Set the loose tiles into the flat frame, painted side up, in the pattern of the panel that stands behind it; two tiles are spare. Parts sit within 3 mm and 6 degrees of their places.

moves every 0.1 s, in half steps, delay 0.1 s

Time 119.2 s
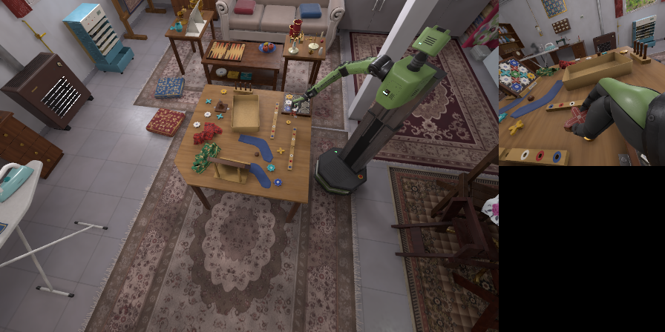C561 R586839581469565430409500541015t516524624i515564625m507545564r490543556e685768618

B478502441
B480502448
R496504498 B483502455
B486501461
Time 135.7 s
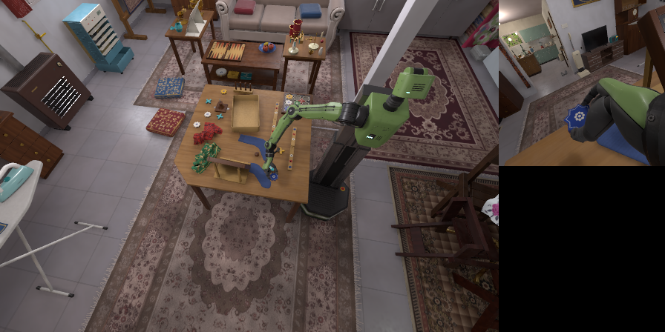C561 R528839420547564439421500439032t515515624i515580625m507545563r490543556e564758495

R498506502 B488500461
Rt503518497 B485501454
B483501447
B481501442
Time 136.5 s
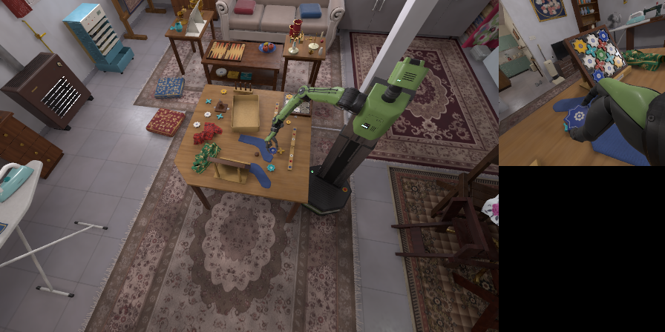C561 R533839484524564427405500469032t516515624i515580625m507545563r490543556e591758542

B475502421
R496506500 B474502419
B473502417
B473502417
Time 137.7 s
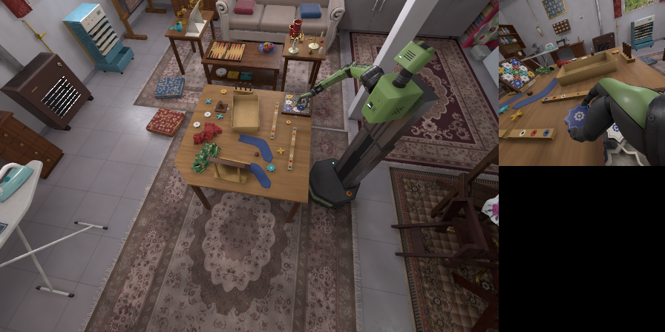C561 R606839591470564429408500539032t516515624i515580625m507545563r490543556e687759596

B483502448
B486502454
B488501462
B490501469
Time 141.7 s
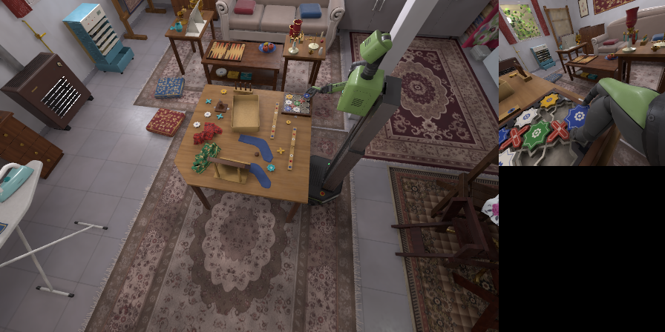C561 R623857639431570482475500597032t515515624i515580625m507545563r490543556e702777586

hold
R500504504
hold
R498504502500500498500
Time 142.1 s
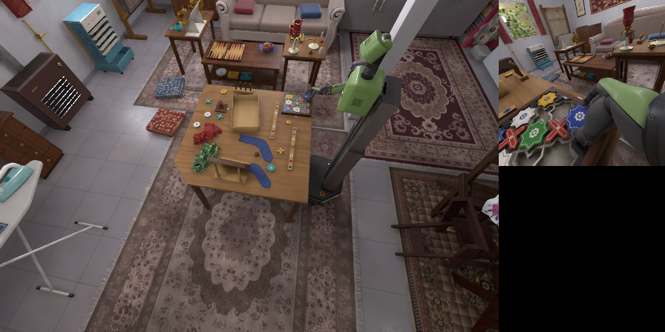C561 R622858639431570483477500597032t515515624i515580625m507545563r490543556e700779584

R498512502500502498500
R498522502500504500500
R498522502
R498518502500502500500
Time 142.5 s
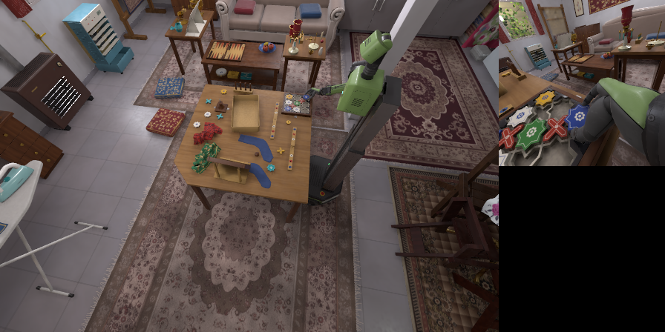C561 R622861639431571485479500598032t515515624i515580625m507545563r490543556e698781583

hold
hold
Rt500513498i501487498
Rt500504500i500495500
R500504502t500499500i500501500
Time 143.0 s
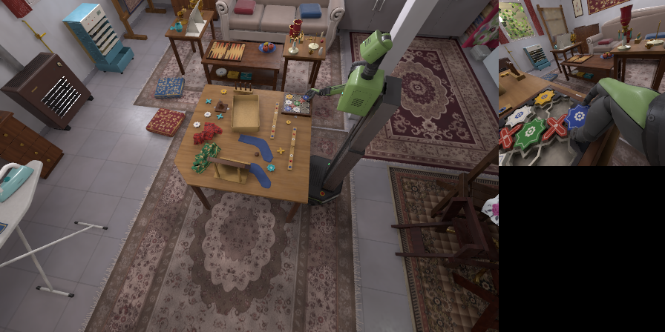C561 R622861639431571485479500598032t515515624i515580625m507545563r490543556e698782583

Rt500498500i500502500
R500498504t499497500i500503500
R500488500498498498500t499496500i500505500
R498472478498488500500t499494500i500506500m500499505r500498504
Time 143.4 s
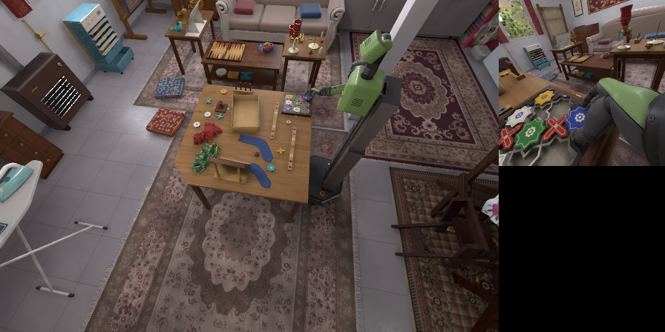C561 R622860639431571485479501598037t515512625i515583625m507545563r490543556e699780583

R498458450498478502500i500503500m500500506r500497506
R496456423498472502500t500497500m500500506r500497507
R495462407498470502500m500500506r500499506
R496466401496470504500
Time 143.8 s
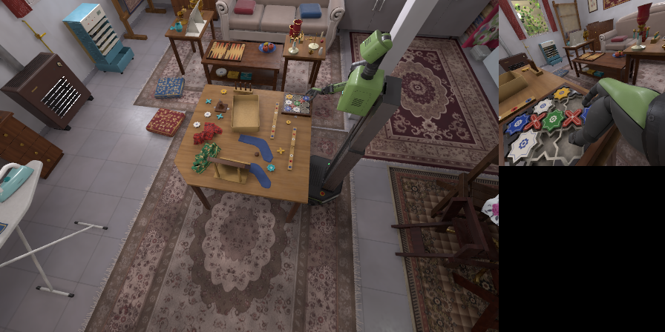C561 R622852626434571473464501593044t515507625i515586625m507545569r490540563e707774585

R496468399496470506500m500499504
R494470397497472508500
R496472399497474508500r500500501
R497474411497480508500
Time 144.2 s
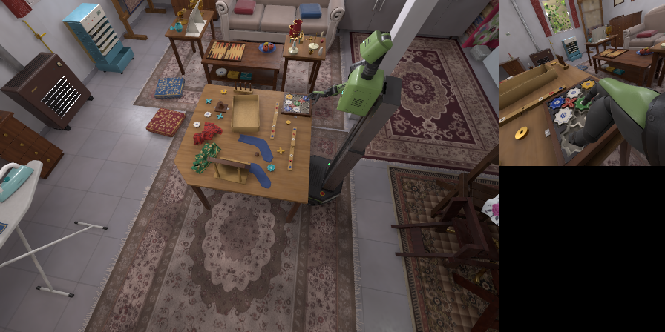C561 R622844604439567459445501584043t515507625i515586625m507543574r490540565e716767584

R497478430498484506500
R497488462498490504500
R497500488
hold
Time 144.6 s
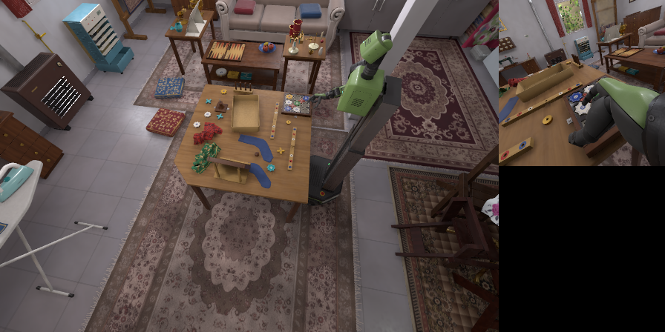C561 R622839591440565452438500578043t515507625i515586625m507543574r490540566e720765581

hold
R479506506500506500500t500498500i500502500
R459506513502514500500
R440506519502520500500
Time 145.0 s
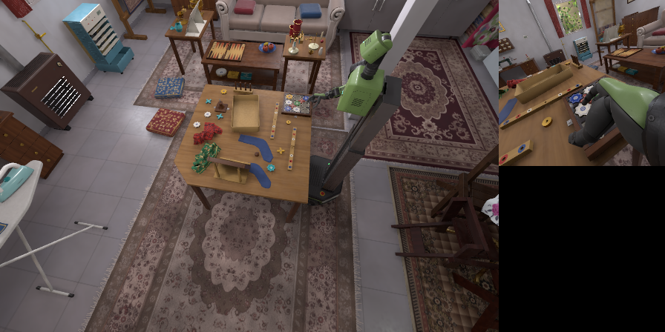C561 R618839593438565455441500581045t515506625i515588625m507543574r490540566e719767580

R430506525500526500500
R430504525500524500500
R442504520500520500500
R465506511498512500500
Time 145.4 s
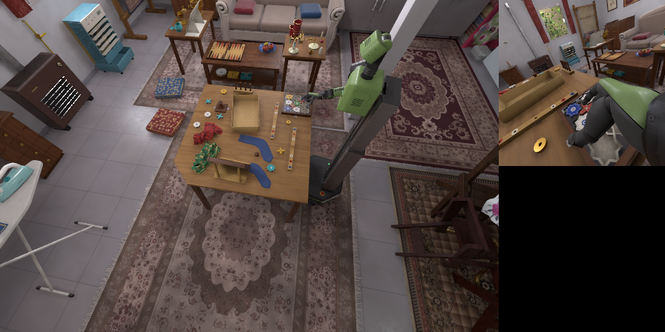C561 R606839598432565465454500589045t515505625i515588625m507543574r490540566e713775575

hold
hold
hold
hold
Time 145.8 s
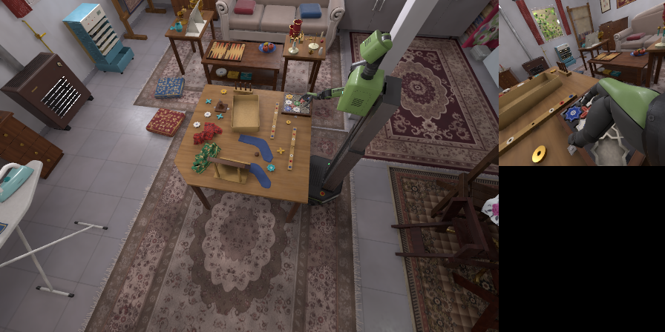C561 R603839599431564467458500591045t515505625i515588625m507543574r490540566e711779574

hold
R494502500
hold
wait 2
B499500502
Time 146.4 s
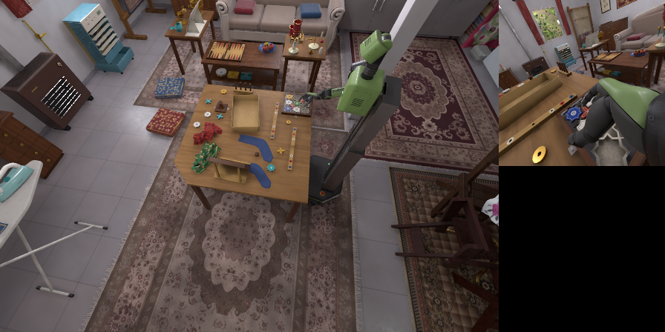C561 R603839599431564467458500591045t515505625i515588625m507543574r490540566e710779573

B495500509
B489500519
B482500529
R500502498 B476499538
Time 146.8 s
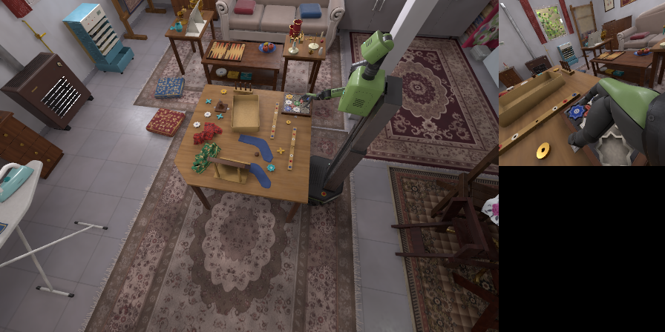C561 R602839595432564465454500589045t515505625i515588625m507543574r490540566e710779574

B471499547
R496502498 B467498554
B463498561
B459498567
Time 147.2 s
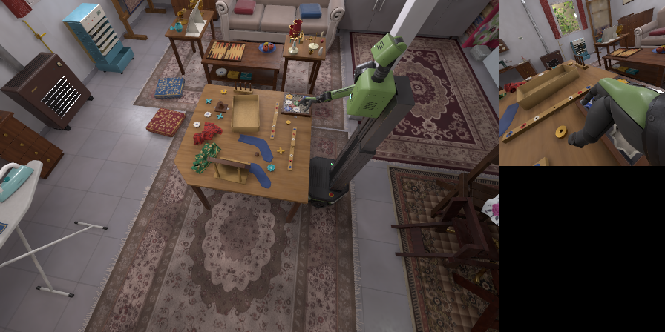C561 R599839578439564453439500579045t515505625i515588625m507543574r490540566e710779577

B456497572
B454497578
B452496580
B451496581
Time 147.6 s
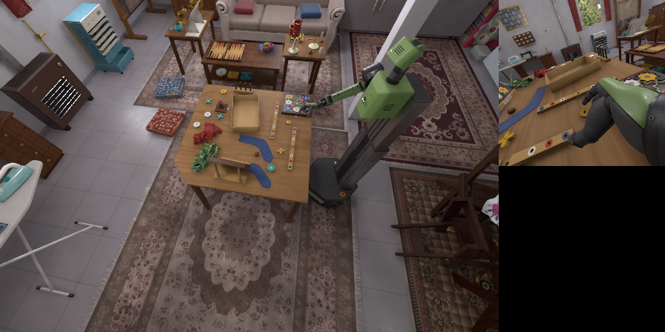C561 R601839556451564441423500564045t515505625i515588625m507543574r490540566e709779580

B451496580
B452496579
B454496576
B457497572
